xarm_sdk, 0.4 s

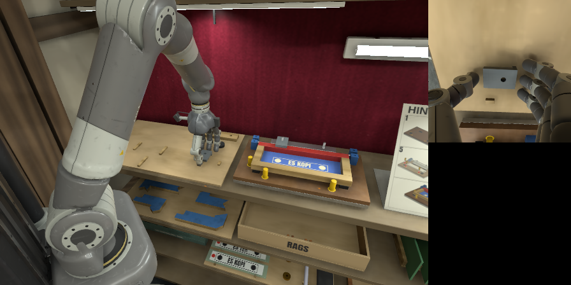R 468 245 36, 0 0 -100, 78 63 0, 71, tips 0 -48 176, 30 46 178, 0 46 178, -30 46 178. Camera 116 -448 582, 42 73 -54, 85 -52 -5
arm.set_servo_cartesian([467.6, 245.2, 36.5, -179.9, 0.0, 128.9])
arm.set_gripper_position(397)
arm.move_thumb(0.0, -48.3, 175.8)
arm.move_index(30.3, 46.2, 178.1)
arm.move_middle(0.0, 46.2, 178.2)
arm.move_ring(-30.3, 46.1, 178.1)

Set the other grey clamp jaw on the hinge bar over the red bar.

arm.set_servo_cartesian([467.6, 246.4, 36.3, -180.0, 0.0, 128.9])
arm.set_gripper_position(263)
arm.move_thumb(0.0, -36.3, 175.8)
arm.move_index(30.3, 34.2, 178.1)
arm.move_middle(0.0, 34.2, 178.2)
arm.move_ring(-30.3, 34.1, 178.1)
